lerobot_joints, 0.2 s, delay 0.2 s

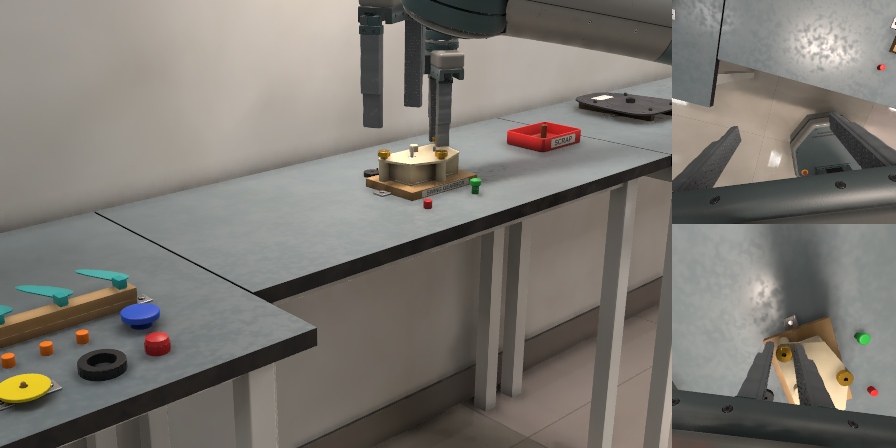R joints 91 36 -92 90 -89 88 -164, 662 -209 72, 0 0 -100, -62 79 0, 30. L joints 106 48 -88 108 104 -100 62, 559 259 229, 0 0 -100, 0 -100 0, 128. Torso joints 565. Camera 91 1384 491, 42 -85 -33, -90 -44 -1
{"right_j1.pos": 90.8, "right_j2.pos": 35.9, "right_j3.pos": -92.4, "right_j4.pos": 90.4, "right_j5.pos": -89.4, "right_j6.pos": 88.0, "right_j7.pos": -163.5, "right_grip.pos": 23, "left_j1.pos": 105.7, "left_j2.pos": 47.7, "left_j3.pos": -88.0, "left_j4.pos": 108.2, "left_j5.pos": 104.3, "left_j6.pos": -99.6, "left_j7.pos": 61.8, "left_grip.pos": 100, "t1.pos": 565.5}

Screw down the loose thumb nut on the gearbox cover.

{"right_j1.pos": 90.7, "right_j2.pos": 36.0, "right_j3.pos": -92.0, "right_j4.pos": 90.5, "right_j5.pos": -89.4, "right_j6.pos": 88.2, "right_j7.pos": -128.1, "right_grip.pos": 0, "left_j1.pos": 105.8, "left_j2.pos": 47.8, "left_j3.pos": -87.9, "left_j4.pos": 108.2, "left_j5.pos": 104.3, "left_j6.pos": -99.6, "left_j7.pos": 61.9, "left_grip.pos": 100, "t1.pos": 565.5}
